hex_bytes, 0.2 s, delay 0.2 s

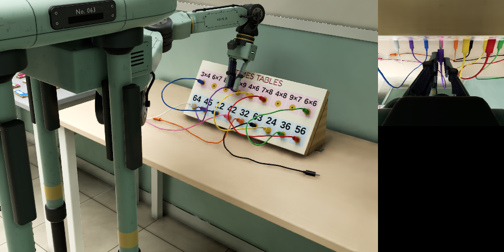R 168 464 1425, -21 94 -26, 77 0 -64, 13. Base. Camera 636, 1 40 92, 100 -3 0

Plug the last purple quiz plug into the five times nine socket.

8317FC805800800800FFE800800800
